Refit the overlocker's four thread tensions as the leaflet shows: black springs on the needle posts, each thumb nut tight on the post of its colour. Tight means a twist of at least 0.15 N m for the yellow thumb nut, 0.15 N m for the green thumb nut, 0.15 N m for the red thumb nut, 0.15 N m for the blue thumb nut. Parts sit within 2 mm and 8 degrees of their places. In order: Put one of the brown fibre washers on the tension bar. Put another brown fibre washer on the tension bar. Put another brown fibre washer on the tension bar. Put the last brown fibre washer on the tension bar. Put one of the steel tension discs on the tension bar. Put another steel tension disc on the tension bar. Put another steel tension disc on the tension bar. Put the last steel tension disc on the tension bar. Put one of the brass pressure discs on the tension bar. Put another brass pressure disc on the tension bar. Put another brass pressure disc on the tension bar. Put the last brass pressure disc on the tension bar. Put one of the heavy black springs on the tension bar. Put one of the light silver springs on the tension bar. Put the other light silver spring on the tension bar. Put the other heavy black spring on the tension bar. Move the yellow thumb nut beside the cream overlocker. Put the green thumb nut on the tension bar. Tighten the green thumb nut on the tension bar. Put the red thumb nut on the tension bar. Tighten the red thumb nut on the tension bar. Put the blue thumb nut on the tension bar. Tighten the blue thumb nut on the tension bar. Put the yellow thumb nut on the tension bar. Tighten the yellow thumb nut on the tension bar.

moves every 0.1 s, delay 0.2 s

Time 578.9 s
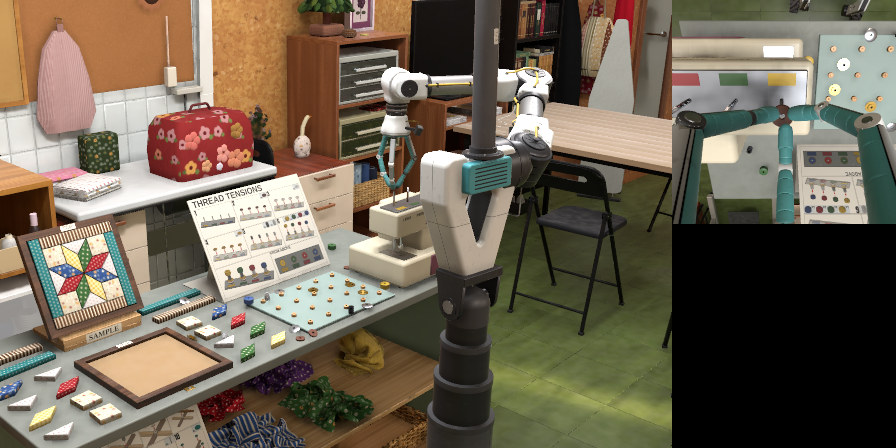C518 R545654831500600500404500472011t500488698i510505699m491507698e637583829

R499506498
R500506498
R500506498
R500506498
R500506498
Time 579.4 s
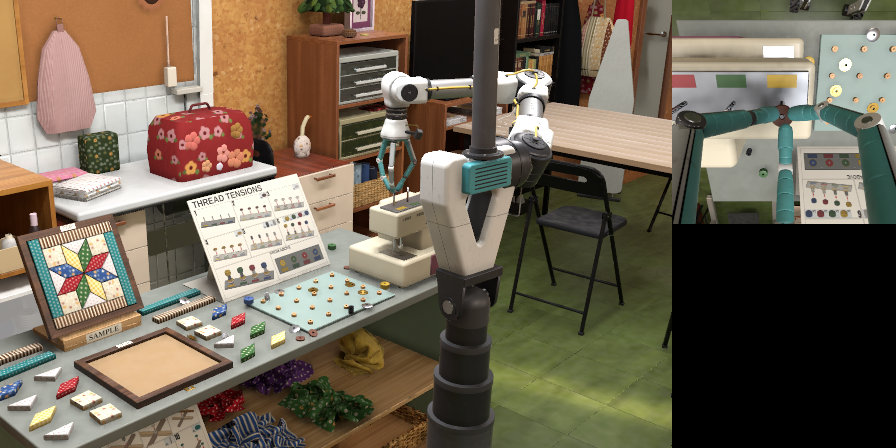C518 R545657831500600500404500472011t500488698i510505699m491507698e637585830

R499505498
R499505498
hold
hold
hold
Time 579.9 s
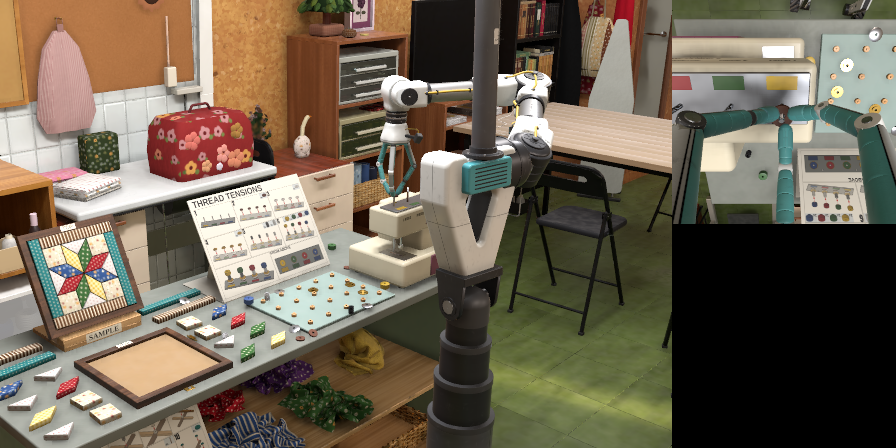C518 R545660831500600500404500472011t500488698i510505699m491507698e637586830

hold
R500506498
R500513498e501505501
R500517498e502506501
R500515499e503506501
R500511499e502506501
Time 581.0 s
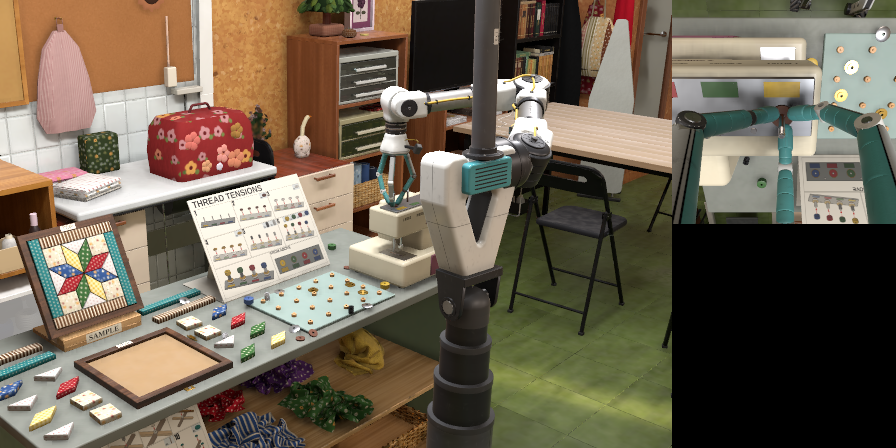C518 R545667831500600500404500472011t500488699i510505699m491507698e637588831

Rt500509497m512491495
Rt500505498i492496497m507494497
Rt500496500i502502500m497500500
Rt500491501i509506501m490504501
Rt500490501i511507501m489505501
Ri508505501
Rm497502500
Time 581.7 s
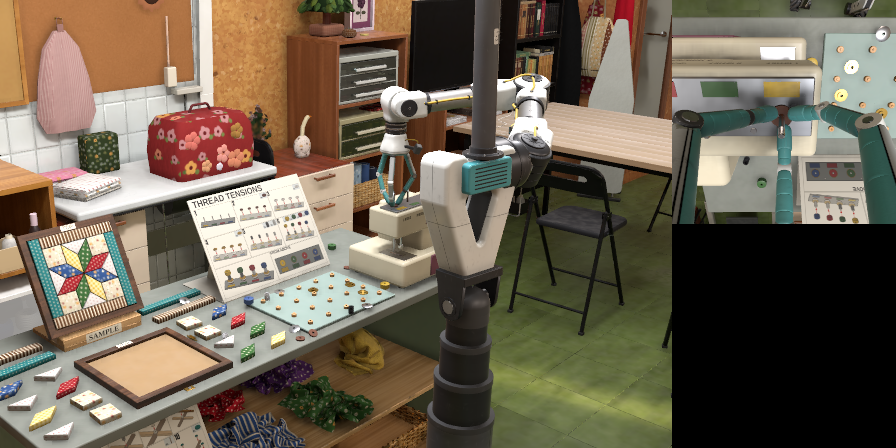C518 R545667831500600500404500472016t500484699i512507699m488507699e637588831

hold
R500498498
R500496498
R500492498
R500486498
R499480497
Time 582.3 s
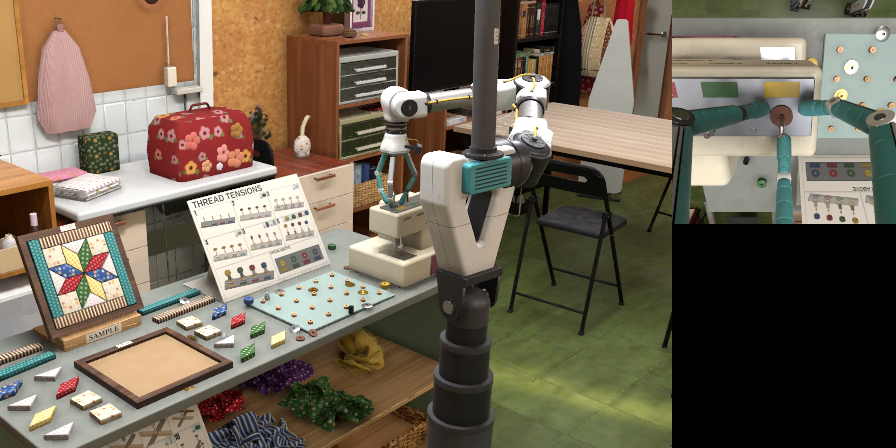C518 R545666831500600500404500472033t500477699i520512700m480512699e637588831

R494475489500501500500
R487476479500502500500
R477490465500503500500
R471508454500504499500
R467522446500505499500e460494504
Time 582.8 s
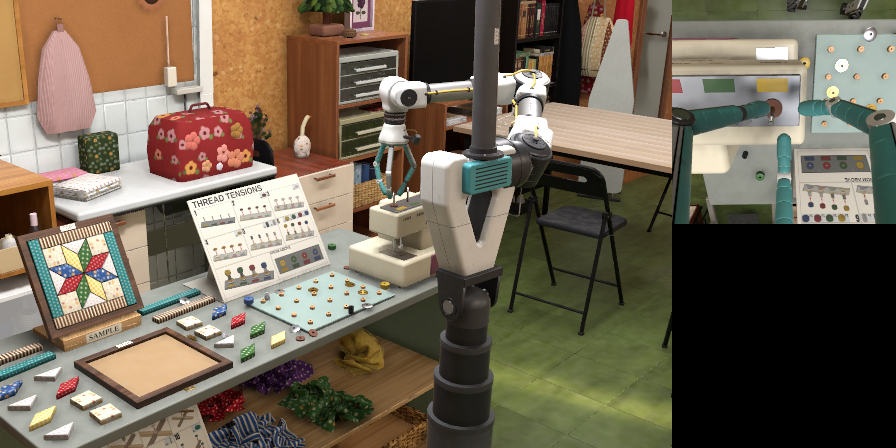C518 R543659828499600500404499473033t500477699i520512700m480512699e635585830

R465528443500506500500
R465529443500506500500
R465529443500506501500
R465530443500505501500
R466530443499505501500e445506496
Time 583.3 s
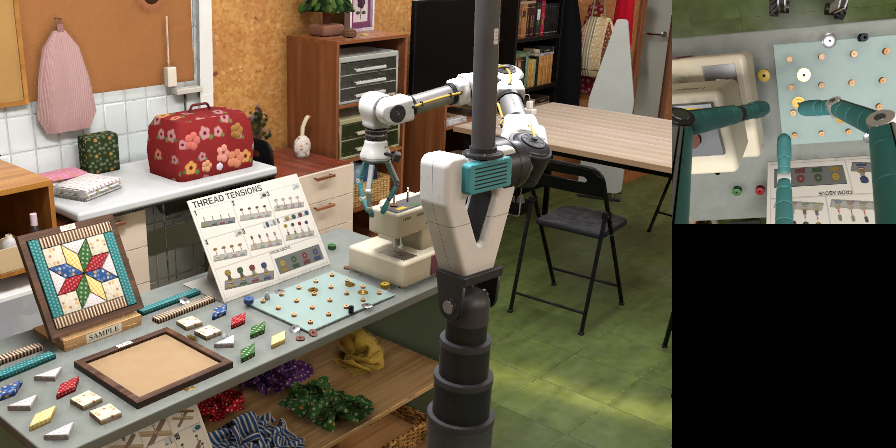C518 R529668807501600501402501480033t500477699i520512700m480512699e618582831

R466530443499505501500
R466529444499505501500
R465529444500506501500
R465529444500506500500e438514483
R465530443500506500500e438515479
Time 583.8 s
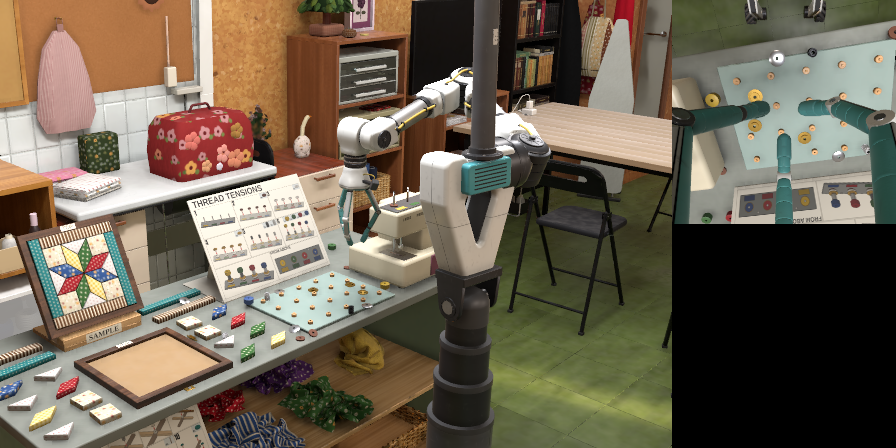C518 R514682782500600500401500488033t500477699i520512700m480512699e588585828

R465530443500505501500e441515476
R466530443500505501500
R466529444500505501500
R466529443499505501500
R465529444499506501500
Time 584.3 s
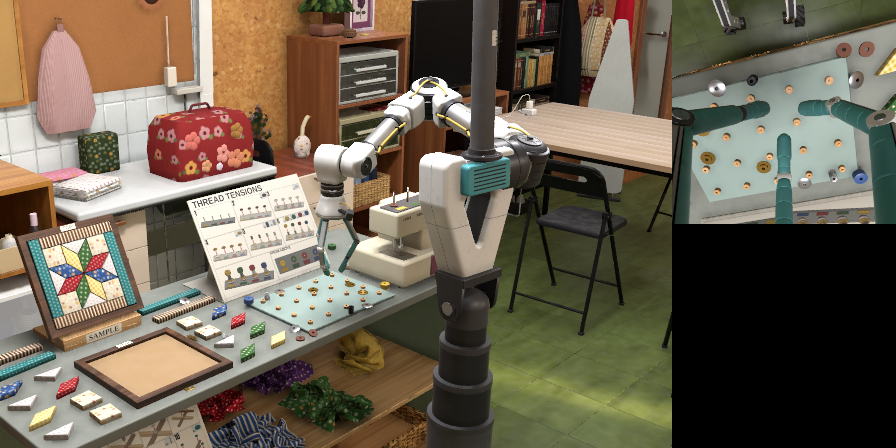C518 R501693761501600501400501496033t500477699i520512700m480512699e567590820

R465530444499506501500
R467530446500505501500e455525459
R473532455500504501500e464525464
R480532467500504501500e474524472
R489530481e484521482
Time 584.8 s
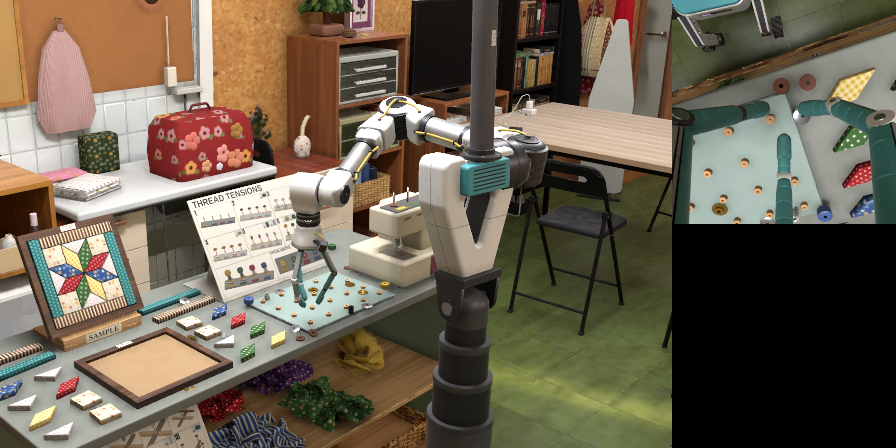C518 R487706739501600500400501504033t500477699i520512700m480512699e545601805

R495524491e492516491
R499515497e498509498
Re499505499
hold
R500499499
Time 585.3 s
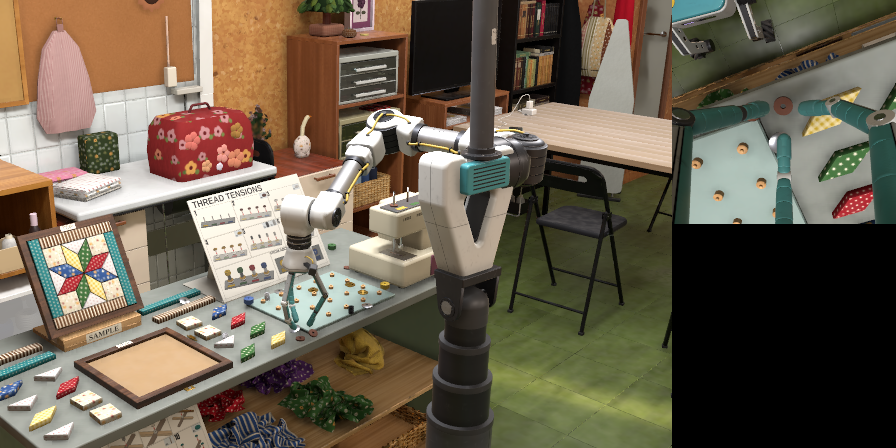C518 R483716732500600500400500507033t500477699i520512700m480512699e538608797

hold
hold
R500507499
R500515499
R501521499
R501520500
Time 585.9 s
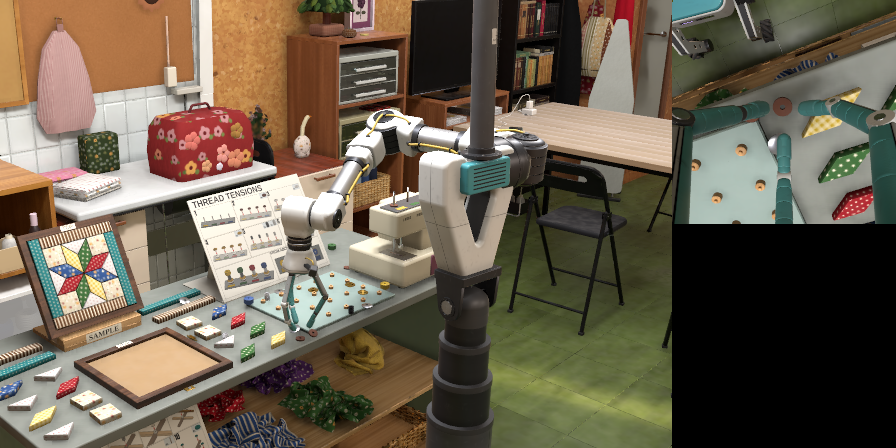C518 R482718732500600500400500506033t500477699i520512700m480512699e538609796

R501517500
R500512499
R500507499
hold
hold
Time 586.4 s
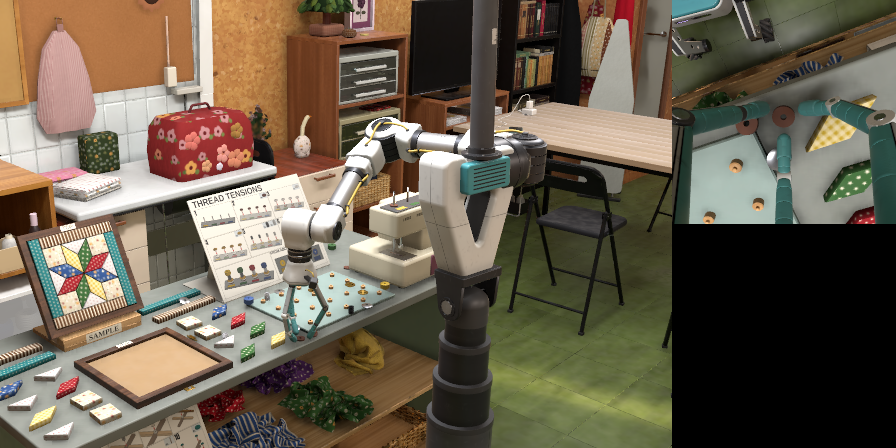C518 R483725732500600500400500506033t500477699i520512700m480512699e537613796

hold
Rt500504500i496497500m504498500
hold
Rt500504500
Rt500504500i496498500m503498500
Rt500504500i496498500m503498500
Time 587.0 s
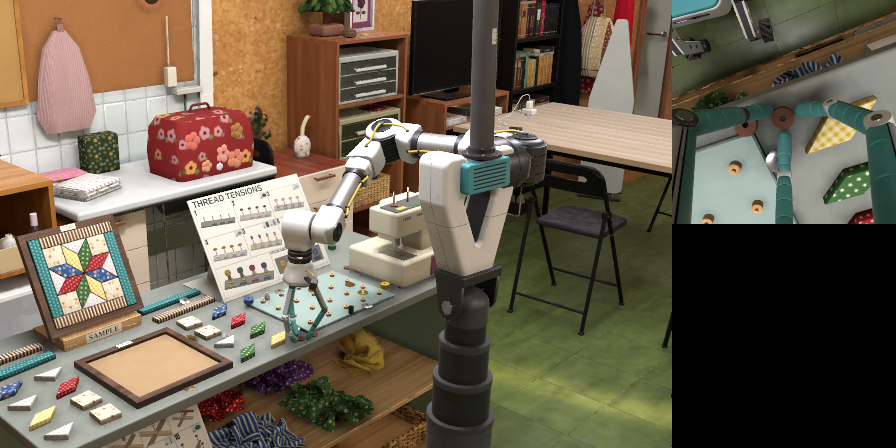C518 R482725732500600499400500506026t500481699i517510699m484510699e537614796

Rt500504500i496498500m503498500
Rt500504500i496498500m503498500
Rt500499500i496498500m499500500
Rt500502499i497498499m502498499
Rt500506498i493496497m508495497
Rt500508498i492495497m509495497
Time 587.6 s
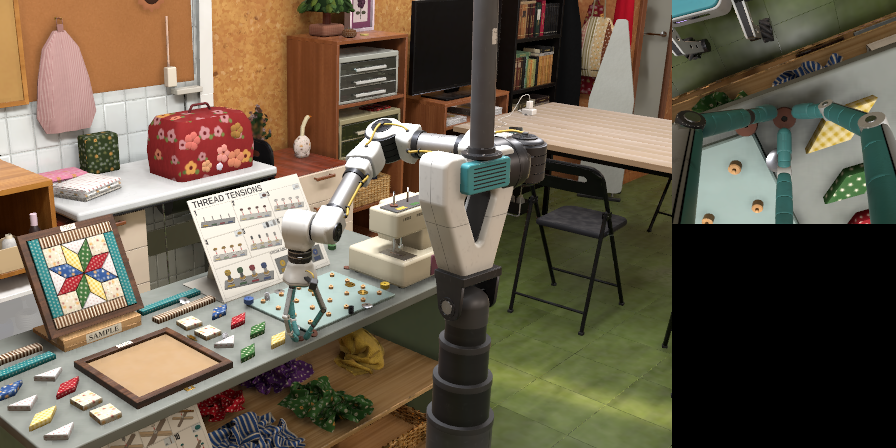C518 R482725732500600500400500506019t500485700i513508700m486508699e537614796

Rt500506498
Rt500505499i493496498m507496498
Rt500505499i492496498m508496498
Rt500506498i491495497m509495497
Rt500507497i489494496m511494496
R500501499
R500497499
R501492499
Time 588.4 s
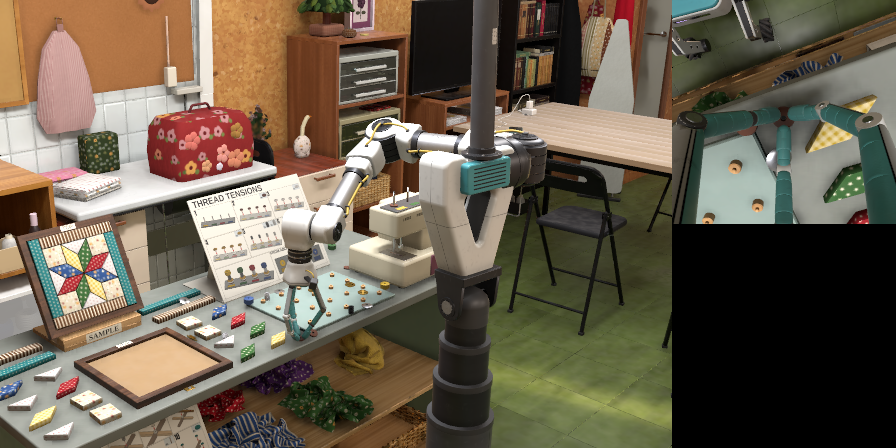C518 R482725732500600500400500506011t500489698i510505698m489506698e537614796

R501483500
R503474503
R509465513500498500500
R518458525501497499500
R525455537501496499500e533466535
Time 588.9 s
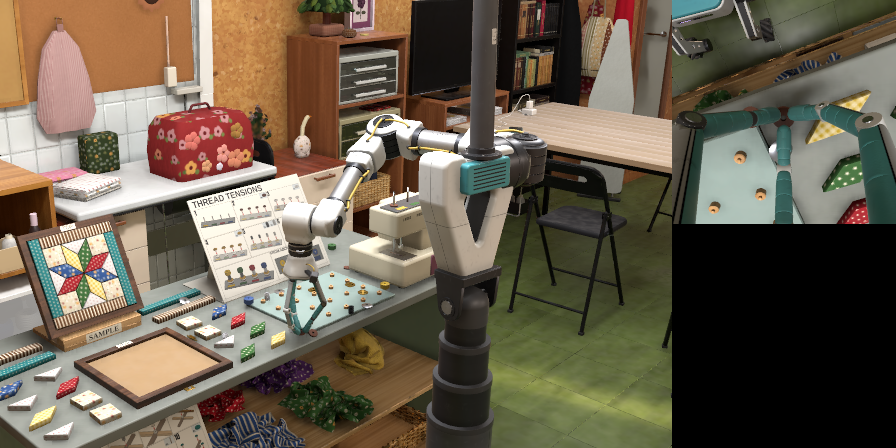C518 R483720733500600500400500506011t500489698i510505698m489506698e538611797

R530455544500495500500e541462538
R533456548500495500500e546465538
R534456549500495499500
R534456549500495499500
R533456548500495499500
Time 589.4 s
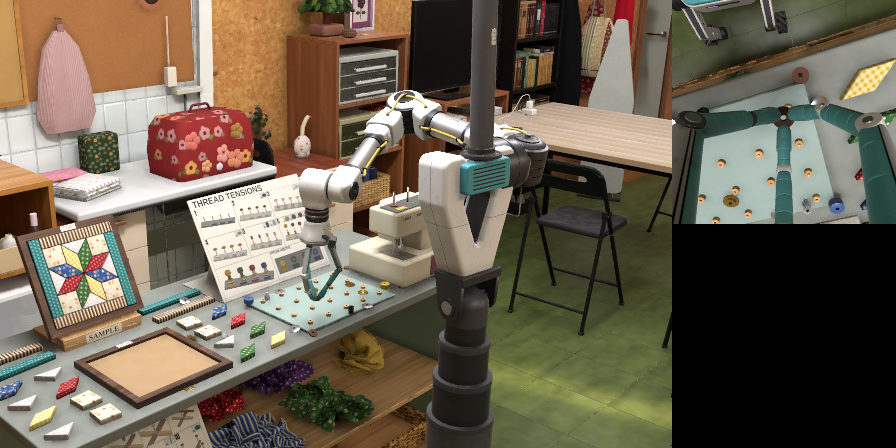C518 R494702749499600500400499500011t500489698i510505698m489506698e551598810

R533457548500495499500
R533456548501495499500e558475523
R532456548501495499500e559475519
R532456548501495499500e560478516
R533457548500496499500e563482514
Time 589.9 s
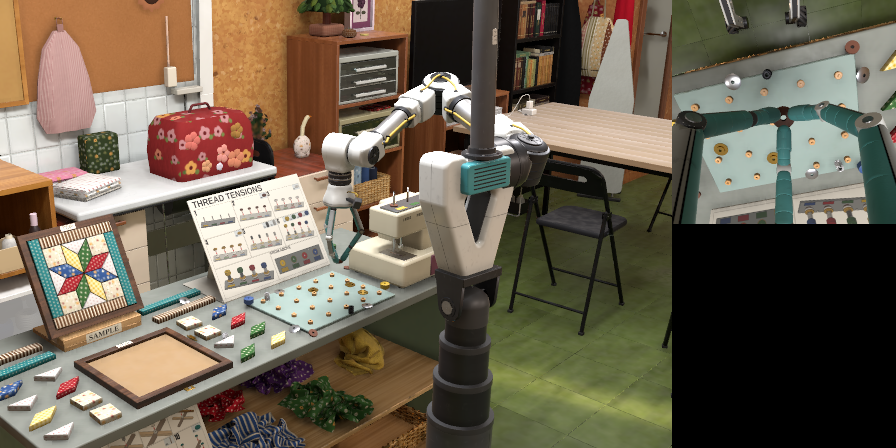C518 R508684770500600500400499493011t500489698i510505699m489506698e575587823

R533458549500496499500e562486511
R534459549500495499500e564489509
R534461550501495499500e560493506
R535464552501495499500e560497504
R536467553501495499500e559500502
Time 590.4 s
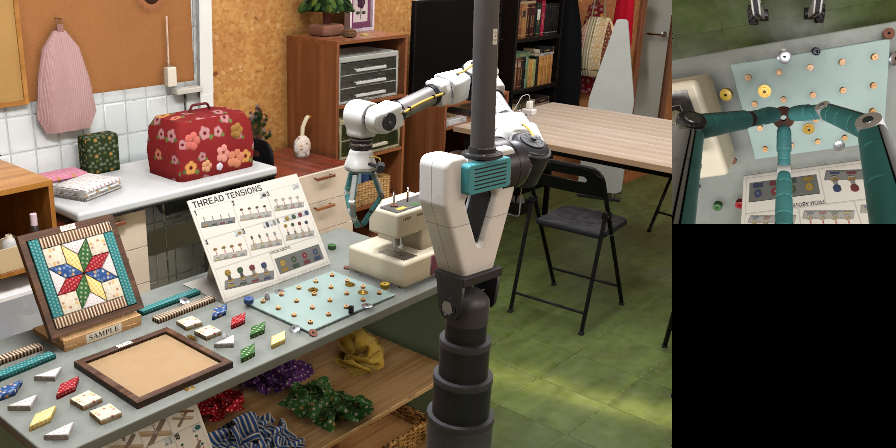C518 R523665793500600499401499486011t500489698i510505699m489506698e606578830

R537470555500495499500
R538474556500495499500
R539478557501496499500
R539482558501496499500e548511496
R540486557501495499500
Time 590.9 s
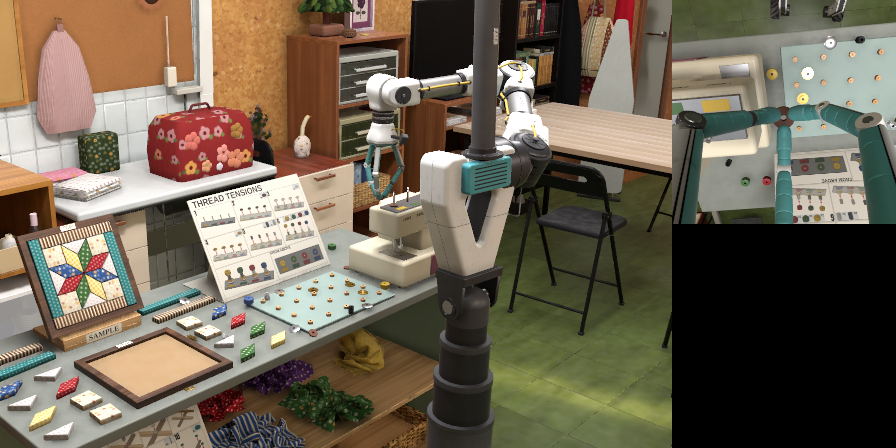C518 R536655814500600499402500479011t500489698i510506699m489506698e625579830

R538489556501495500500
R534493549501496500500
R527497540501497500500
R519502527501498499500
R511506516
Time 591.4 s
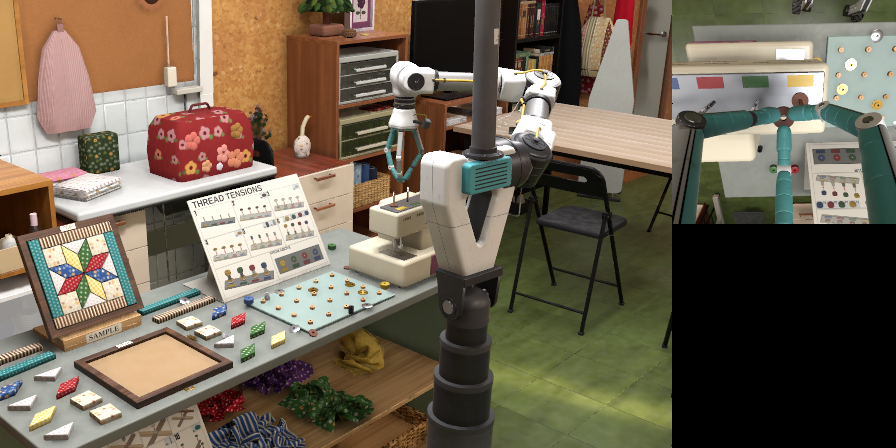C518 R552650837499600499404499473011t500489698i510506699m489506698e642585828

hold
hold
R500500499
hold
hold
R500502498
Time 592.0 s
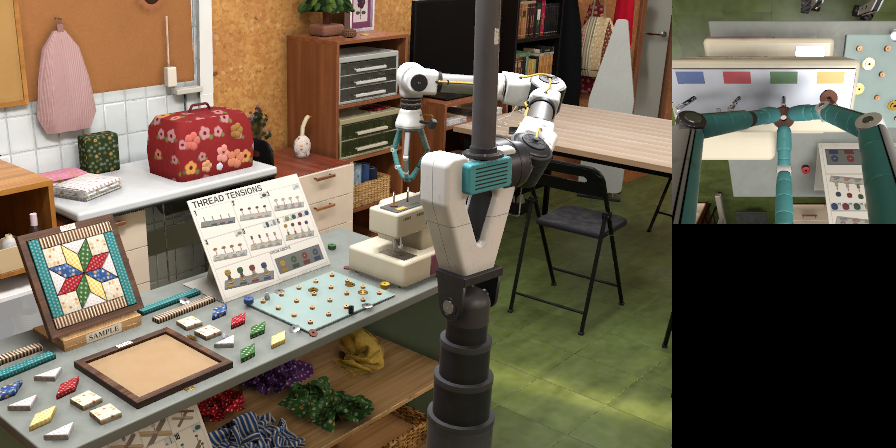C518 R556652843500600500404500472011t500489698i510506699m489506698e646588828

R501504497
R501506497
R501506497
R500506497e503501499
R500505498
R500505498
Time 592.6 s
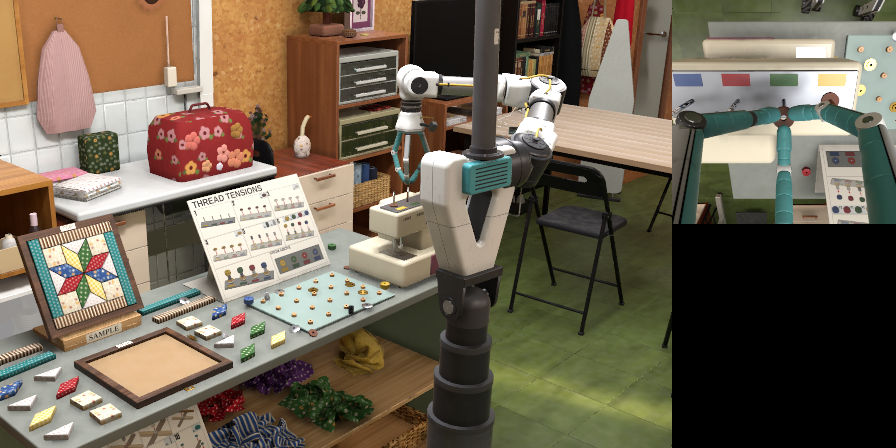C518 R556654843500600500404500472011t500489698i510506699m489506698e646589828

R500505499
R500506499
R500506499
R500506498
R500506498
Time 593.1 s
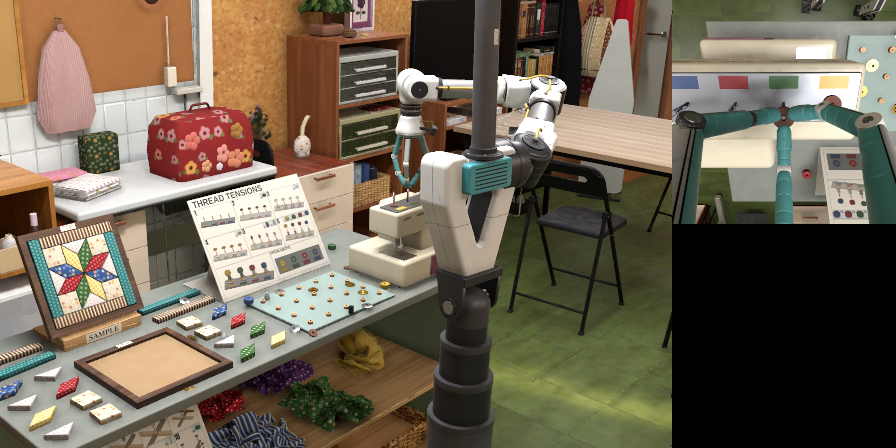C518 R557657843500600500404500472011t500489698i510506699m489506698e647589828

R500505498
R500504498
hold
R500501498
hold
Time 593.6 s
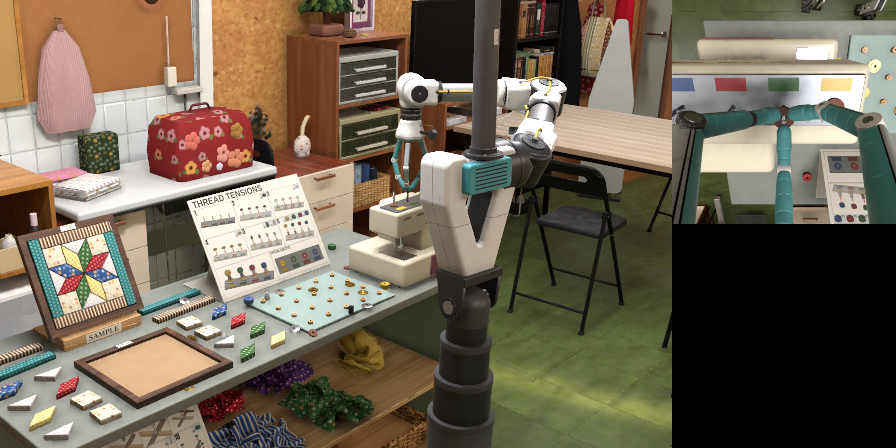C518 R557660843500600500404500472011t500489698i510506699m489506698e647590828

hold
hold
R500506498
R500513498
R500517499
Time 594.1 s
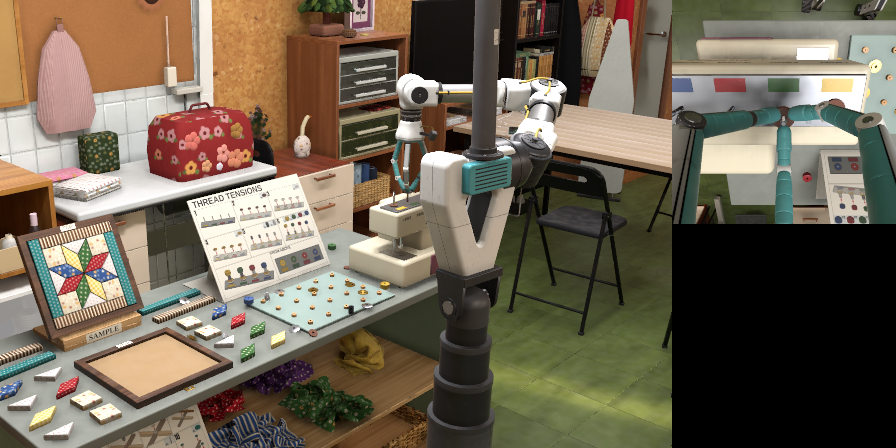C518 R557660843500600500404500472011t500489698i510506699m489506698e647590828

R500515499
R500511498
R499508498
hold
hold
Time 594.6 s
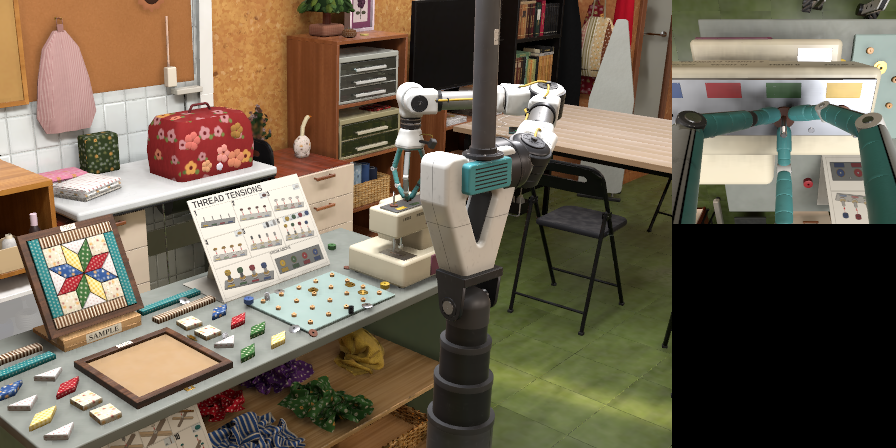C518 R557666843500600500404500472011t500489698i510506699m489506698e647593829

hold
hold
Rt500503499i493496497m507496497
R500499499t500496501i501501500m499501500
Rt500491502i507505501m493504501
Rt500490502i508506501m492505501
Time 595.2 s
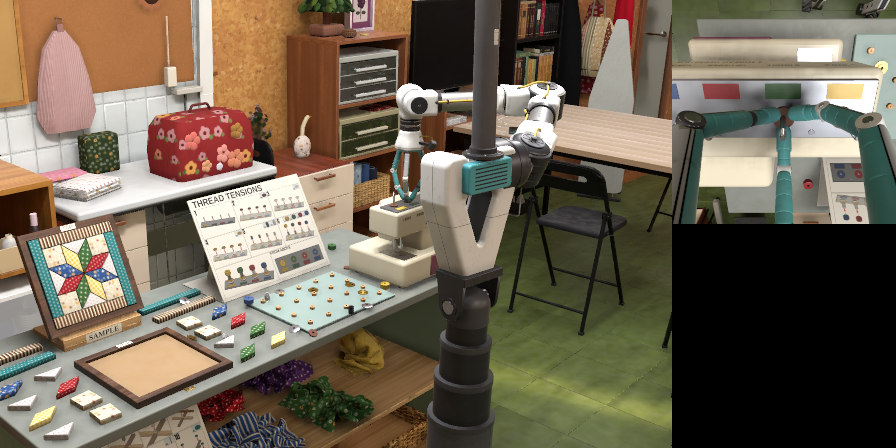C518 R556667842500600500404500472011t500489698i510505698m489506698e647593829

Ri508505501
Rt500498500i503501500m498501500
hold
R500498498
R500495498
R500492498
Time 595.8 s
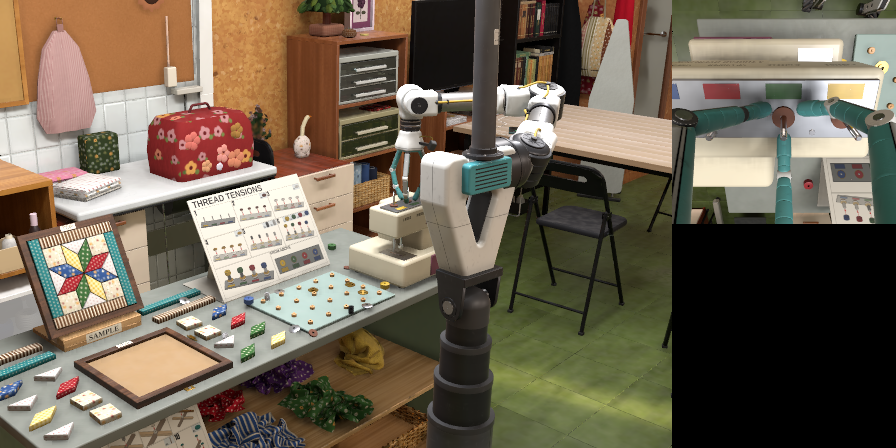C518 R557667843500600500404500472030t500479700i519510699m482511699e647593829

R499486498
R499480498
R495472493501500501500e498489498
R489466484e496485498
R477471470503500503500e490482499
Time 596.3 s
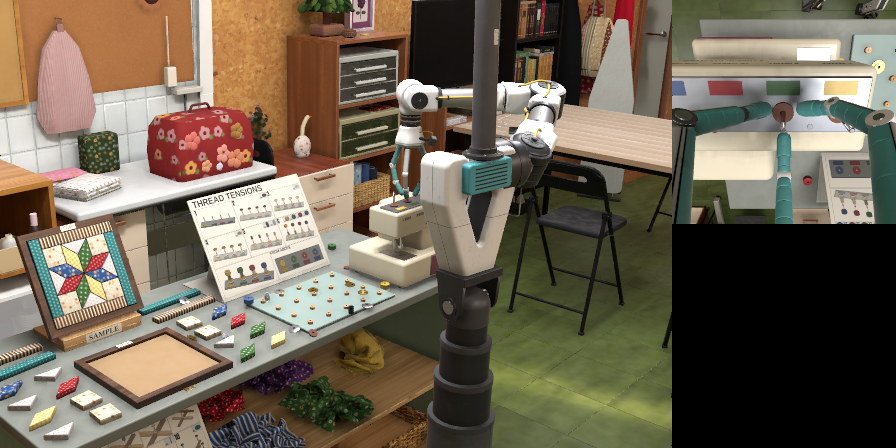C518 R556663842500600500404500472030t500479699i519510699m482511699e647592829

R467481457504500504500
R460492448504499505500
R457497444504500505500
R456499443504500505500e465486504
R456500442505500506500e461485503
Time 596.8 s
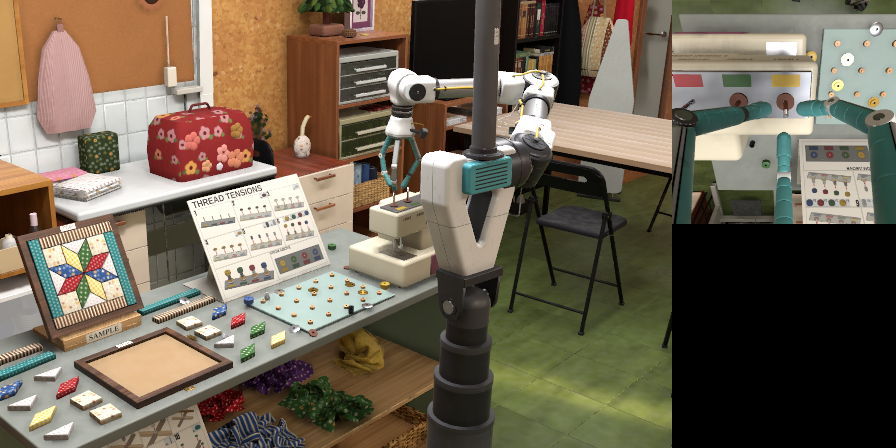C518 R545654829495600505404497471030t500479699i519510699m482511699e641585829

R457502442505500506500e458484501
R459505441504500506500e455487500
R461509441504500506500e452490499
R463513441504499506500e449492497
R466518440504499506500
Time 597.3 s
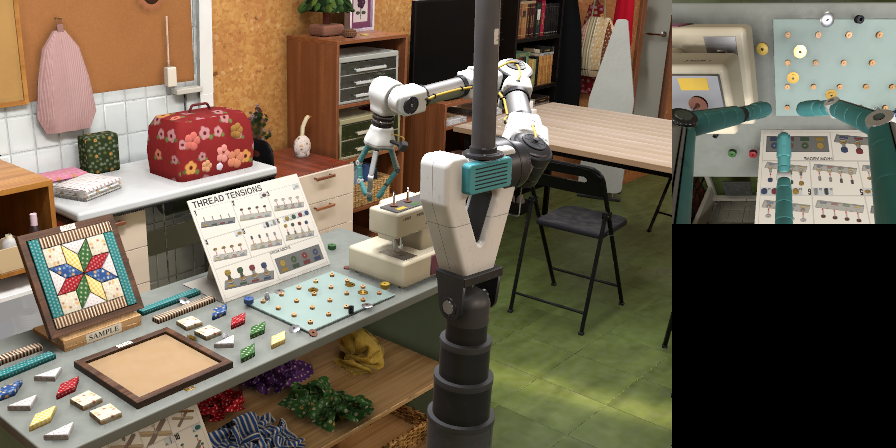C518 R527655806488599512405492471030t500479699i519510699m482511699e623578830

R469522440504500506500
R472527440504500506500
R474530441504500506500
R478535442504499505500
R481538443504500506500e435514481
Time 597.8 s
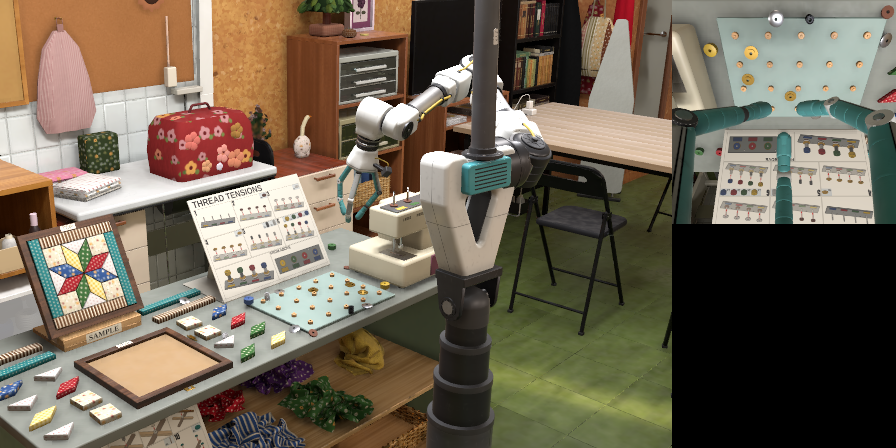C518 R512665781480596519405486470030t500479699i519510699m482511699e592576826

R484542444505500506500
R487544445505500506500
R488546446505499506500
R490547447504499506500
R490548448504500506500
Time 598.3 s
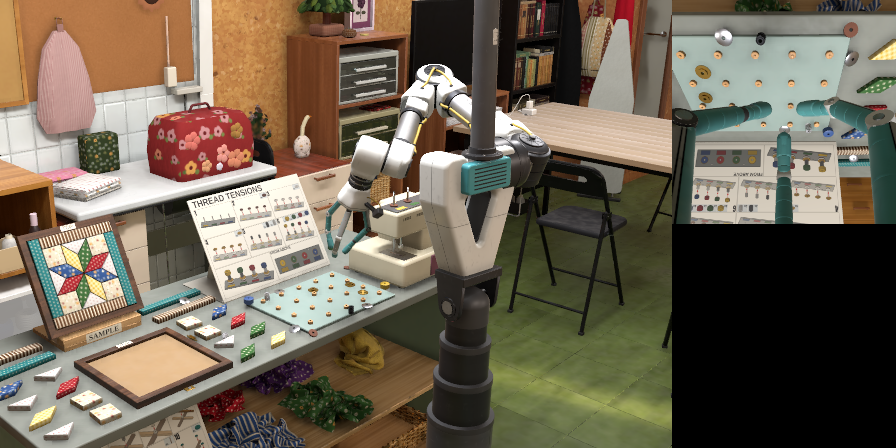C518 R505680761474593525407482469030t500479699i519510699m482511699e569581818

R490548448504500506500
R490548448504500505500
R490547451505499505500
R490544462504499505500e466549461
R489540475503500504500e482557478
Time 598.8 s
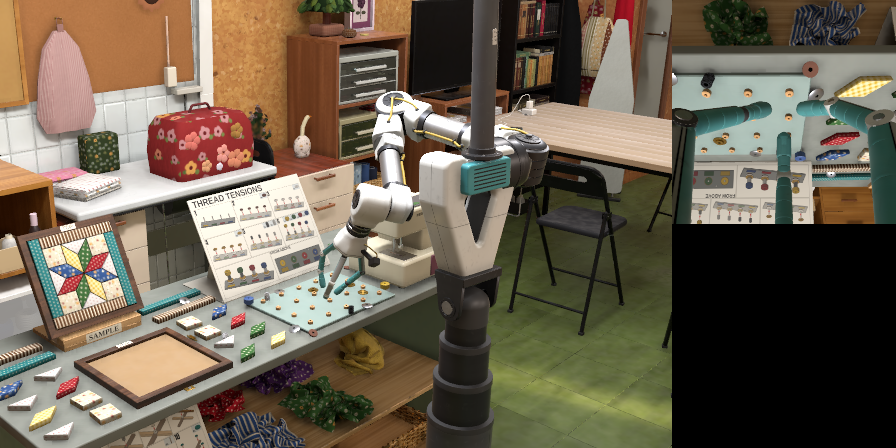C518 R500700740467589531408477468030t500479699i519510699m482511699e543597802

R490532490502500503500e497556496
R492523499e504541505
R495513502
hold
hold
